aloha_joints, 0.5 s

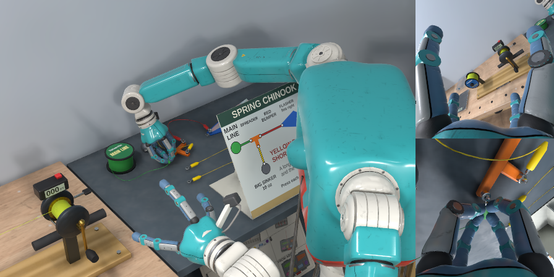R joints 63 46 -80 40 105 -92 -132, 476 -411 20, -42 13 -90, -63 67 40, 6, tips 0 -8 120, 11 0 120, 0 12 122, -11 0 122. L joints 6 55 33 130 -75 56 -103, 392 323 431, 66 -75 -7, -74 -67 5, 126, tips 0 73 123, 73 0 123, 0 -73 123, -73 0 123. Torso joints 533. Base. Camera 278 1261 1258, 4 -82 -57, -100 -3 -3
[0.102, 0.968, 0.571, 2.267, -1.307, 0.981, -1.791, 1.00, 0.000, 0.073, 0.123, 0.073, 0.000, 0.123, 0.000, -0.073, 0.123, -0.073, 0.000, 0.123, 1.108, 0.804, -1.395, 0.705, 1.835, -1.609, -2.310, 0.05, 0.000, -0.008, 0.120, 0.011, 0.000, 0.120, 0.000, 0.012, 0.122, -0.011, 0.000, 0.122, 0.533, 0.000, 0.000, 0.000]

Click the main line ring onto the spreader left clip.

[0.106, 0.974, 0.571, 2.266, -1.306, 0.981, -1.786, 1.00, 0.000, 0.073, 0.123, 0.073, 0.000, 0.123, 0.000, -0.073, 0.123, -0.073, 0.000, 0.123, 1.149, 0.839, -1.473, 0.820, 1.828, -1.582, -2.201, 0.00, 0.000, 0.009, 0.109, -0.015, 0.000, 0.101, 0.000, -0.016, 0.101, 0.017, 0.000, 0.100, 0.531, 0.000, 0.000, 0.000]
